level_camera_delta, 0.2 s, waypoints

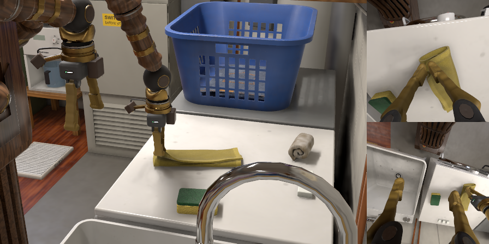R -208 402 922, 0 100 0, 28 0 96, 100. L -70 622 1176, 0 100 1, 13 -1 99, 3. Camera 670, 0 42 91, 100 1 0

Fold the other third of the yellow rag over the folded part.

R500499501500500500500 L500509500500501500502
